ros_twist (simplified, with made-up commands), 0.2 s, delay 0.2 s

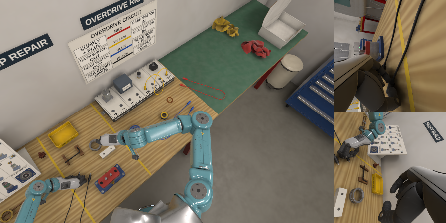R 503 -141 211, 46 -8 -89, 55 81 21, 13, tips 17 27 106, 17 66 108, 6 44 74. L 523 76 0, 39 -43 -82, 74 67 0, 5, tips 17 -33 106, 18 -61 107, 6 -44 74. Base. Camera 112 -65 1141, 30 -37 -88, -68 -73 8

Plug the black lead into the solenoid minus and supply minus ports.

right_twist: {linear: {x: 0.000, y: 0.000, z: 0.000}, angular: {x: 0.00, y: 0.00, z: 0.00}}
right_gripper: {position: 0.012}
right_thumb: {thumb_x: 0.000, thumb_y: 0.000, thumb_z: 0.000}
right_index: {index_x: 0.000, index_y: 0.000, index_z: 0.000}
right_middle: {middle_x: 0.000, middle_y: 0.000, middle_z: 0.000}
left_twist: {linear: {x: 0.000, y: 0.000, z: 0.000}, angular: {x: 0.00, y: 0.00, z: 0.00}}
left_gripper: {position: 0.000}
left_thumb: {thumb_x: 0.000, thumb_y: 0.000, thumb_z: 0.000}
left_index: {index_x: 0.000, index_y: 0.005, index_z: -0.002}
left_middle: {middle_x: 0.000, middle_y: 0.000, middle_z: 0.000}
cmd_vel: {linear: {x: 0.000, y: 0.000}, angular: {z: 0.00}}
